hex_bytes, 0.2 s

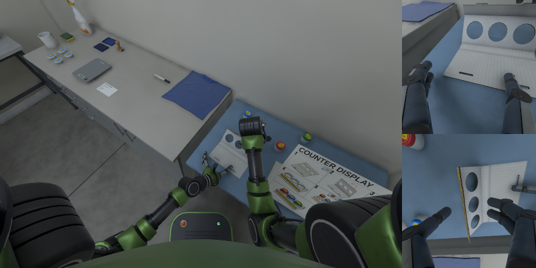R 237 715 394, 4 100 5, -63 7 -77, 63, tips 0 -40 140, 12 40 141, -12 40 141. L 87 806 319, 32 45 83, 90 13 -42, 126, tips 0 75 146, 12 -74 147, -12 -74 147. Base. Camera 830, 0 86 51, 100 0 0

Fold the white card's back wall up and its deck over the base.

7FB6A57FA6608038007DA8008008008008008008008008008007FF806800800800000800800800800800800800800800800800800
